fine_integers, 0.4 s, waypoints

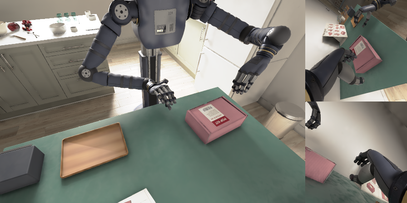R 484 -128 958, 93 9 -35, 35 3 94, 42, tips 14 18 124, 21 75 125, 4 75 125, -12 75 122, -28 77 109. L 557 182 1021, 21 -1 -98, -9 100 -3, 73, tips 15 -3 124, 21 -91 125, 4 -91 125, -13 -91 122, -28 -93 108. Base. Camera 877 -373 1419, -67 26 -70, 37 93 0
48386,-12771,95765,14054,15494,10799,4199,1445,1842,12445,2117,7543,12527,387,7539,12536,-1218,7532,12183,-2785,7749,10922,55746,18187,102128,-1413,29279,-254,7254,1466,-310,12422,2076,-9064,12516,401,-9064,12550,-1278,-9057,12196,-2777,-9275,10795,0,0,0

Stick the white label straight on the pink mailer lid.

48105,-12796,95771,14053,15481,10794,4238,1458,1831,12447,2120,7522,12524,463,7522,12530,-1214,7538,12179,-2788,7765,10922,55698,18156,102134,-1415,29273,-234,7244,1474,-321,12425,2072,-9085,12514,406,-9085,12551,-1274,-9078,12195,-2801,-9271,10795,1,0,1
